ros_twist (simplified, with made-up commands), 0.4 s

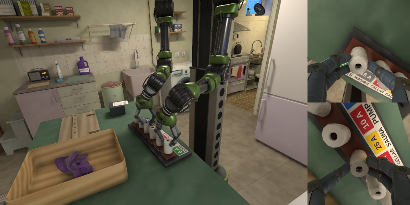R 481 35 99, -1 0 -100, -79 61 1, 28, tips 0 -24 144, 12 21 146, -12 22 146. L 511 237 99, 0 1 -100, 34 -94 -1, 28, tips 0 24 144, 12 -22 146, -12 -21 146. Base. Camera 901 686 529, -55 -74 -38, -78 62 -7

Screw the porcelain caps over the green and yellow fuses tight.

right_twist: {linear: {x: 0.001, y: -0.001, z: 0.004}, angular: {x: -0.01, y: -0.02, z: -0.71}}
right_gripper: {position: 0.030}
right_thumb: {thumb_x: 0.000, thumb_y: -0.040, thumb_z: 0.011}
right_index: {index_x: 0.000, index_y: 0.029, index_z: 0.007}
right_middle: {middle_x: 0.000, middle_y: 0.032, middle_z: 0.008}
left_twist: {linear: {x: 0.001, y: 0.001, z: 0.004}, angular: {x: -0.01, y: 0.01, z: -0.70}}
left_gripper: {position: 0.029}
left_thumb: {thumb_x: 0.000, thumb_y: 0.039, thumb_z: 0.013}
left_index: {index_x: 0.000, index_y: -0.031, index_z: 0.009}
left_middle: {middle_x: 0.000, middle_y: -0.029, middle_z: 0.008}
cmd_vel: {linear: {x: 0.000, y: 0.000}, angular: {z: 0.000}}
